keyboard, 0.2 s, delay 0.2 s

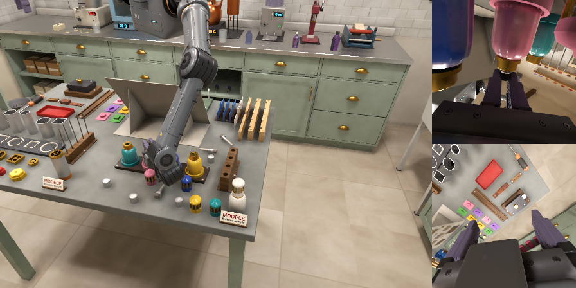R -856 258 1383, 0 100 0, -69 0 72, 94. L -254 627 863, -52 5 85, -85 0 -52, 15. Base. Camera 751, 0 59 81, 100 0 0

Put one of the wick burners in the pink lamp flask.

L> z14
